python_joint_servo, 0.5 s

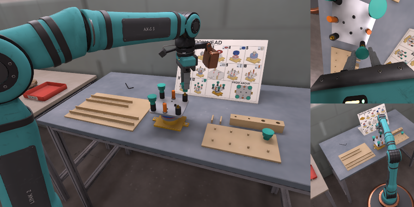R joints 12 3 93 0 83 35, 681 -128 988, 0 0 -100, 73 69 0, 36. Camera 60 -453 1315, 68 53 -51, 58 -81 -8
arm.servo_j([0.202, 0.059, 1.624, -0.001, 1.455, 0.609])
arm.gripper.move(0.036)

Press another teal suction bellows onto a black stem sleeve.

arm.servo_j([0.201, 0.060, 1.643, -0.002, 1.435, 0.610])
arm.gripper.move(0.024)
